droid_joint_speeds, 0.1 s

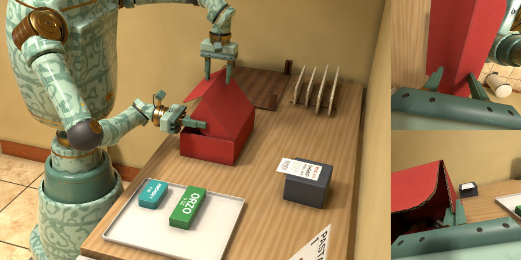R joints 49 30 -92 110 -15 -106 132, 509 -103 124, 100 -5 -1, -5 -100 0, 2. L joints 101 19 -92 85 128 -109 7, 512 61 210, -1 -1 -100, -100 7 1, 58. Torso joints 323. Base. Camera 830 -1368 832, -23 84 -49, 96 27 2

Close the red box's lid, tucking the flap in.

[0.00, 0.00, 0.00, 0.00, 0.00, 0.00, 0.00, 1.00, -0.19, -0.08, 0.01, -0.26, -0.21, 0.10, -0.22, 0.48, 0.000, 0.000, 0.000, 0.00]
